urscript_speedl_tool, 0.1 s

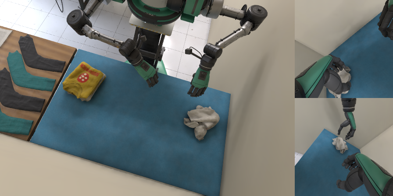R 82 824 422, 7 100 -4, 85 -8 -53, 46, tips 15 16 124, 21 77 125, 4 77 125, -13 77 122, -28 79 109. L 307 817 372, 0 100 -1, 27 1 96, 45, tips 15 -17 124, 21 -77 125, 4 -77 125, -12 -78 121, -28 -80 109. Base. Camera 1031, 8 93 35, 100 -9 0

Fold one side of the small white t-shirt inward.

speedl(in_tool([0.005, 0.051, 0.008, -0.04, 0.01, -0.08]), a=5) # right
rq_move(133) # right
set_thumb([0.000, 0.000, 0.000]) # right
set_index([0.000, 0.000, 0.000]) # right
set_middle([0.000, 0.000, 0.000]) # right
set_ring([0.000, 0.000, 0.000]) # right
set_little([0.000, 0.000, 0.000]) # right
speedl(in_tool([-0.024, -0.001, 0.001, 0.00, 0.00, 0.00]), a=5) # left
rq_move(136) # left
set_thumb([0.000, 0.000, 0.000]) # left
set_index([0.000, 0.000, 0.000]) # left
set_middle([0.000, 0.000, 0.000]) # left
set_ring([0.000, 0.000, 0.000]) # left
set_little([0.000, 0.000, 0.000]) # left
set_base([0.000, 0.000, 0.00])
